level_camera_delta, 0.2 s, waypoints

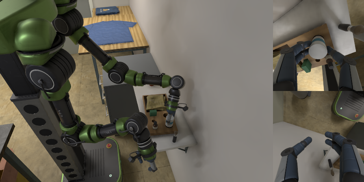R 27 782 373, 0 100 0, -58 0 82, 35, tips 0 -27 145, 12 25 147, -12 25 147. L 178 817 659, 0 100 0, -39 0 -92, 35, tips 0 26 145, 12 -26 146, -12 -26 146. Base. Camera 904, -2 67 74, 100 2 0

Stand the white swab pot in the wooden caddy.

R500500500500500500501t500500500i500500500m500500500 L500509501500500500485t500487497i500512497m500512497 B500500500
